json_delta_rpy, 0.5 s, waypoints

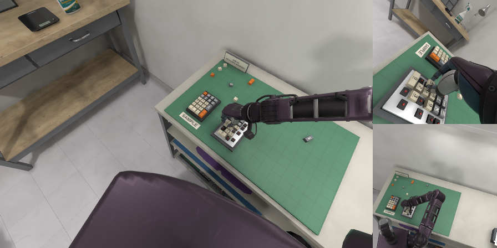R 430 3 54, 0 0 -100, 33 94 0, 6, tips 12 25 105, 13 50 107, 6 37 56, -8 34 50, -18 34 45. Base. Camera 109 25 587, 42 20 -89, 42 -91 0

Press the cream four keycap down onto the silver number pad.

{"arm": {"position": {"x": -0.5, "y": -0.6, "z": -0.4}, "grip": 0.15, "thumb": {"thumb_x": -0.1, "thumb_y": -3.1, "thumb_z": -0.5}, "index": {"index_x": -1.0, "index_y": 7.6, "index_z": -1.5}, "middle": {"middle_x": 0.0, "middle_y": -1.6, "middle_z": 4.4}, "ring": {"ring_x": 0.0, "ring_y": -1.0, "ring_z": 3.0}, "little": {"little_x": -0.1, "little_y": 0.0, "little_z": 1.4}}, "base": {"forward": 0.1, "left": 0.0, "turn_left": 0.0}}
